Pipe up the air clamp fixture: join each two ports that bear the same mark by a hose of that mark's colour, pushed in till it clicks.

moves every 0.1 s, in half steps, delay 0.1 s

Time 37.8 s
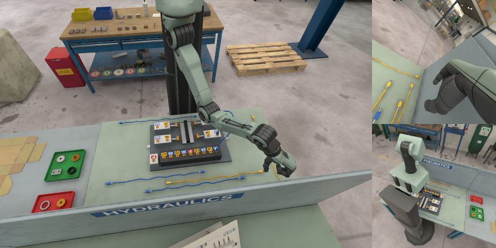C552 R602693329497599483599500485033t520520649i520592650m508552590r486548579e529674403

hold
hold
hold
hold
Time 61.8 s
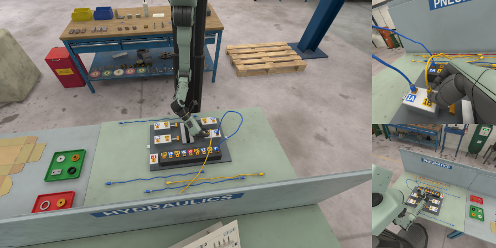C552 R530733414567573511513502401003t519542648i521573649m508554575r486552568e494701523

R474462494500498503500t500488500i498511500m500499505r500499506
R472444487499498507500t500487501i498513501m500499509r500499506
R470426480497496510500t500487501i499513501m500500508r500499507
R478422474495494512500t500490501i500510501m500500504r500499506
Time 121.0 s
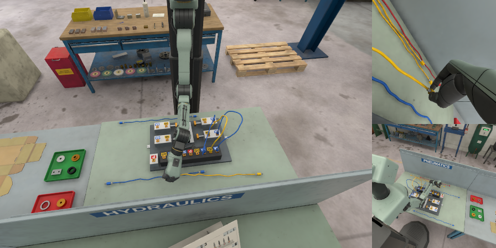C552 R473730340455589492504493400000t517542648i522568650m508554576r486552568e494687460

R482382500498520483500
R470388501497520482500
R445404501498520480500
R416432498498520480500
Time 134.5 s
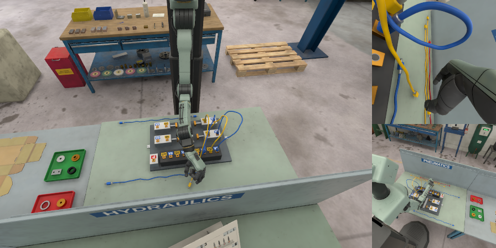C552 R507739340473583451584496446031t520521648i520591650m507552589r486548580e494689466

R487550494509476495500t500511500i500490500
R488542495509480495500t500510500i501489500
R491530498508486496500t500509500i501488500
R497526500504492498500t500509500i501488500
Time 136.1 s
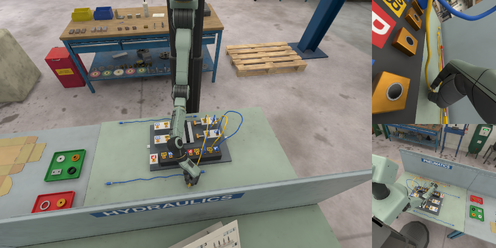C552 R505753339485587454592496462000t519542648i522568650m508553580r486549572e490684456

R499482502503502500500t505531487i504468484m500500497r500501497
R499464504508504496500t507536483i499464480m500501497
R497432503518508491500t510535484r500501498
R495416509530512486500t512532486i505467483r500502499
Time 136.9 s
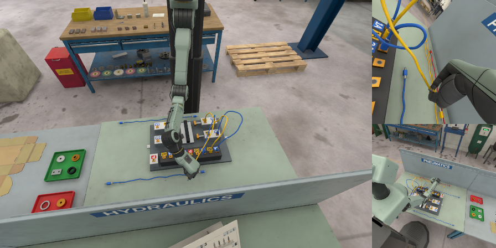C552 R504729344496599486585496447000t518542648i522568650m508554576r486552568e487677448

R498432522541522472500
R501444530540522471500
R507468545538522470500
R511488556537522468500
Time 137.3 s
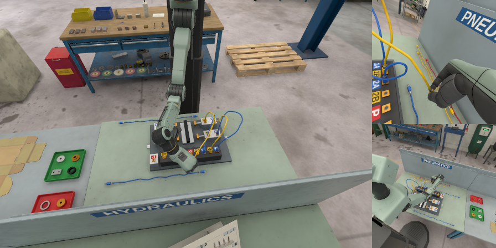C552 R505716351517597515574497433000t519542648i522568650m508554576r486552568e483673443

R514500564534522466500
R517504564532524464500
R519510565531524463500
R519516565529524462500
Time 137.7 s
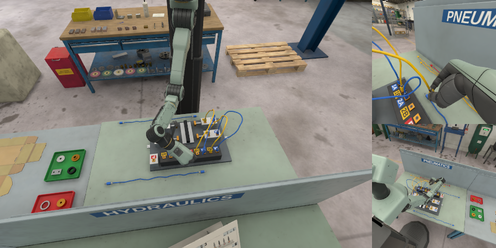C552 R509715366546583533560499420000t519542648i522568650m508554576r486552568e481681454

R519530558525522466500
R516544547520518470500
R510548529511510481500t509535484i506467483
R502544510t509528489i505474488m500501499r500500499
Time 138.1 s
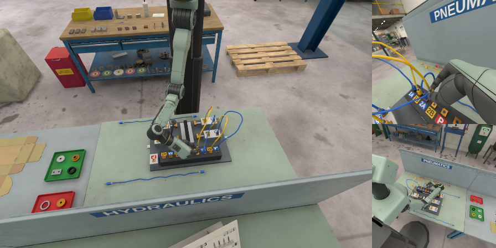C552 R514722378569563537547500412000t519542648i522568650m508554576r486552568e481688465

R500526500t508521492i503480492m500501498r500501498
Rt507519493i503482493
Rt504518494i503483494m500499500
Rt502517495i503483494r500499501
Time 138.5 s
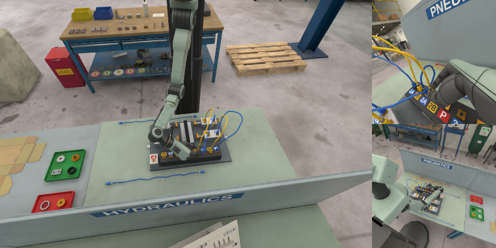C552 R514726378570562537547500412001t524542648i522569650m508555574r486553566e481688465

hold
Rm500500501
hold
hold
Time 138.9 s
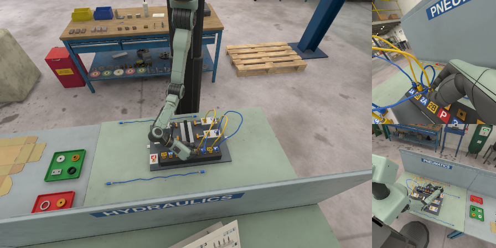C552 R514726378570562537547500412001t524542649i522569650m508554575r486552567e481688465

R500502500496500499500t501517494
R497506500490500497500
R497508500487500497500
R498506499487500497500
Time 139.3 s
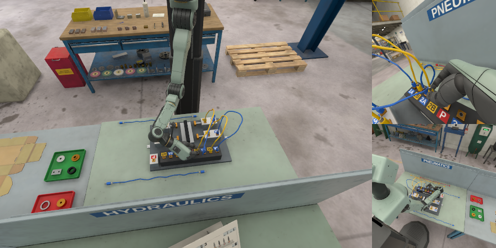C552 R514727378570563533547495412001t523542648i522569650m508554575r486552567e481689466

R498506499487500497500
R497508500488500495500t500516494i503482493
R499510502
R500510500
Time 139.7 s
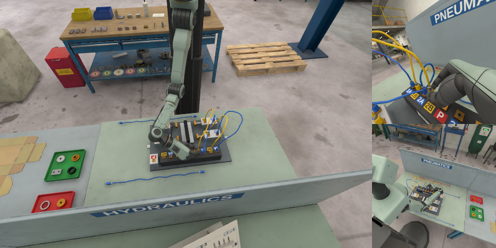C552 R514729378572564528547485413001t522542648i522569650m508554575r486552567e481689467

R501506498
R501502498499500502500
R503502500
R503502503t501519494i503481493
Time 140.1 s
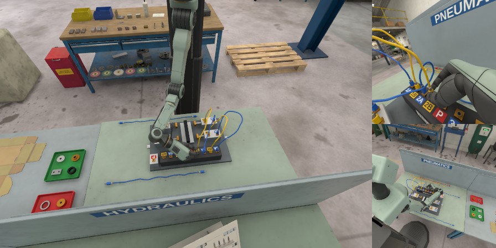C552 R514730377572564528547485413001t522541648i522568650m508554575r486552567e481689467

R502502504t501523492i504477491
R499502504t502527490i505473488
R496502502t502530487i506469485
Rt503533486i507466483
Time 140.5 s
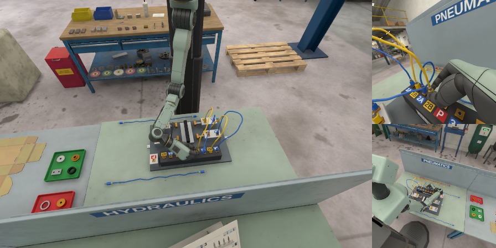C552 R514730378572564527547485413000t521542648i522569650m508554575r486552567e481689468

R497502497t504536483i507463480
R498502496
R501508498
R503514503
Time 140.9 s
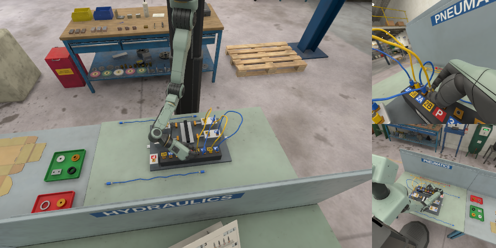C552 R513730377572564527547485413000t521543648i522569650m508554576r486552567e481689467

R503514505
R503512503
hold
hold
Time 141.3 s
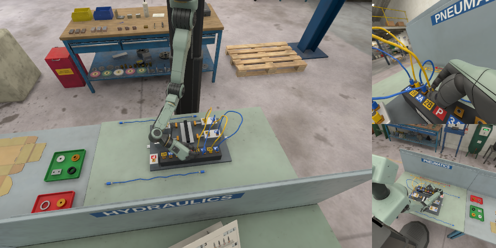C552 R513731378572564527547485413000t522543648i522569650m508554576r486552567e481689467

hold
hold
R503514503
R505518504
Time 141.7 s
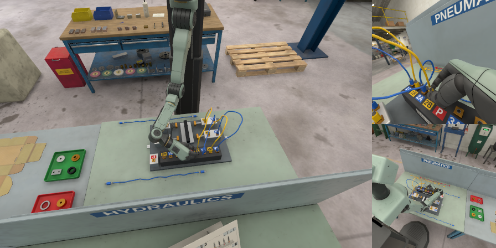C552 R513731378572564527547485413000t522543648i522569650m508554576r486552567e481689467

R502522507t502535484i507462480
R502524510
R506526508
R509526508
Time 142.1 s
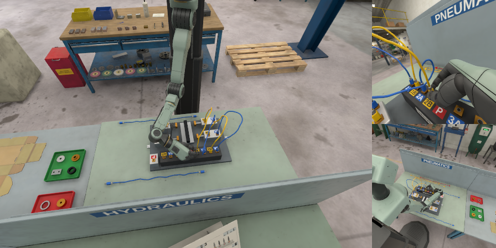C552 R513732378572564527546484413000t522543648i523569650m508554576r486552567e481689468

R509526505
R507528504
R503528505
R501528508
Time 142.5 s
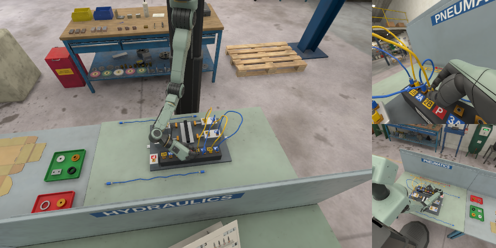C552 R513732378572564527546484413000t523544648i522569650m508554576r486552567e481689467

R502522510
R507522511
hold
hold
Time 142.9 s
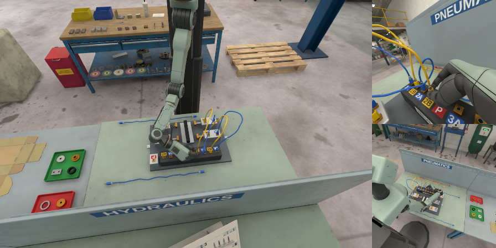C552 R513733378572564526546484413000t523544647i522570651m508554576r486552567e481689467

R503510505
R502500501
R502496501
R500496503
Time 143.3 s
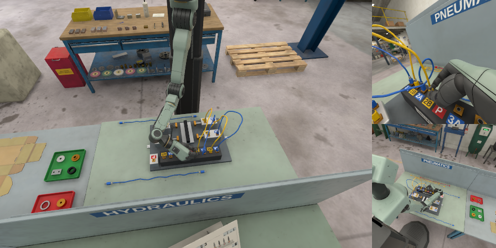C552 R513732378572564527547485413000t522544648i522570651m508554576r486552567e481690468

Rt503535483
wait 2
R499498502t502518493i504479492
R499500502t500499500i500499500
R497496500i499500500
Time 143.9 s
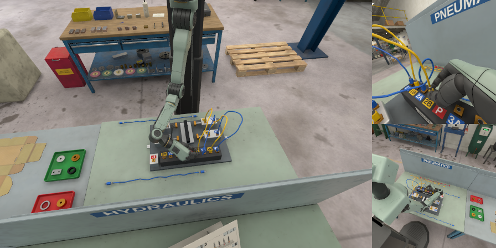C552 R513732378572564527547485413000t522544648i523570651m508554576r486552567e481689468

R493492499i499500500
R485486496t500500499i500500499
R478478492t500499500
R474468491499502502500t500495500i500503499m500500501r500500501
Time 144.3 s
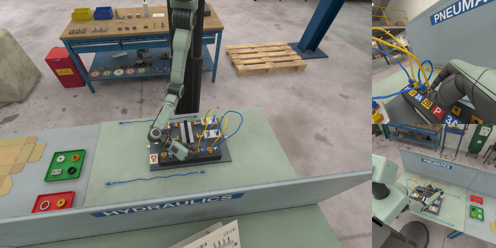C552 R510729377572564527547485413002t522542647i522572651m508554576r486552567e480689467

R473458488498504506500t499491501i499508499m500500502r500498506
R470436480496506517500t498489501i498510500m500499508
R463418469493510528500t498488501i498510500m500499505r500499506
R456420458489514538500t499488500i499510500m500499508r500499506
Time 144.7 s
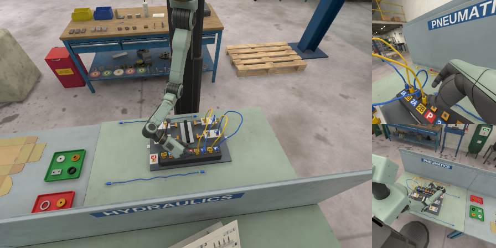C552 R503716372564574521543487411018t520531648i520583650m508553582r486550573e478688466

R450436451488516545500t500490500i500509500m500500506r500499506
R439462439489516548500t500494500i500506500m500500506
R427484431487516549500
R422496427489516551500m500500502r500500501
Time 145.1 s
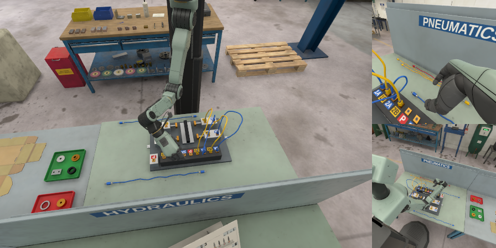C552 R488707359536593507535494407032t520521648i520591650m508553588r486549579e478684459

R424500429491514552500
R430500437492512548500
R440500444494510542500
R455502457494508532500
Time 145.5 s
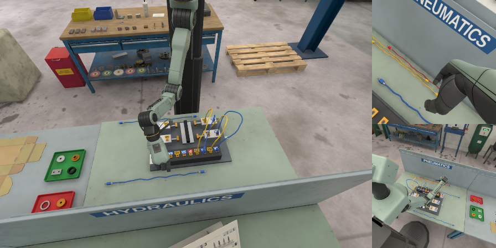C552 R471707344502600500527499404032t519521649i520591650m508553589r486549579e478678450

R471502473495506522500
R486504488497502513500
hold
hold
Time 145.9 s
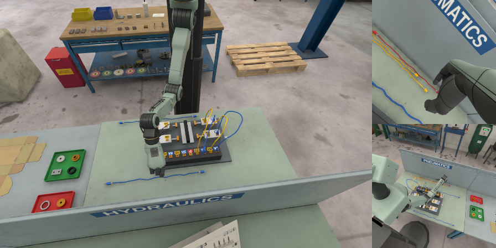C552 R466707340491600498525500403032t519521649i520591650m508553589r486549579e479677449

hold
hold
hold
R500500500 B504500500
B515500500
